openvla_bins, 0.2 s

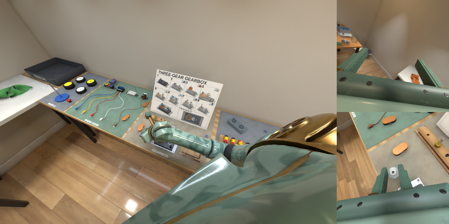R -129 112 637, -52 15 84, 66 -56 51, 24. L -637 208 -144, -97 21 -9, -23 -89 40, 110. Base. Head -31 48. Camera 640, 0 -66 -75

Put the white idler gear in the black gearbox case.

161 132 120 128 114 112 0 128 128 128 128 128 128 255 128 128 128 128 128
